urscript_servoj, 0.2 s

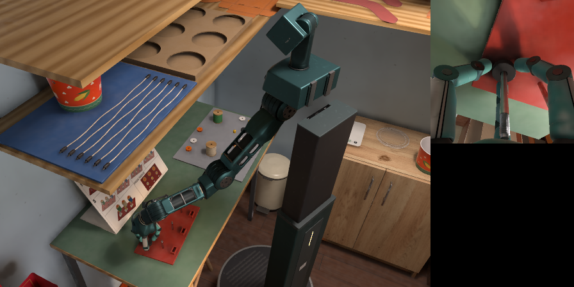R joints -79 40 46 -36 -65 -115, 239 526 905, 0 1 -100, -91 -41 -1, 34, tips 0 -26 153, 24 14 152, -20 12 152. Torso joints 794. Base. Camera -610 916 2223, 56 -50 -66, -66 -75 1
servoj([-1.3838, 0.6977, 0.8022, -0.6250, -1.1294, -2.0156])
rq_move(196)
set_thumb([0.000, -0.026, 0.153])
set_index([0.024, 0.014, 0.152])
set_middle([-0.020, 0.012, 0.152])
set_torso([0.794])
set_base([0.000, 0.000, 0.0000])

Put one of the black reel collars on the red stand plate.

servoj([-1.3836, 0.6982, 0.7996, -0.6255, -1.1272, -2.0144])
rq_move(173)
set_thumb([0.000, -0.029, 0.153])
set_index([0.030, 0.018, 0.152])
set_middle([-0.029, 0.017, 0.152])
set_base([0.000, 0.000, 0.0001])
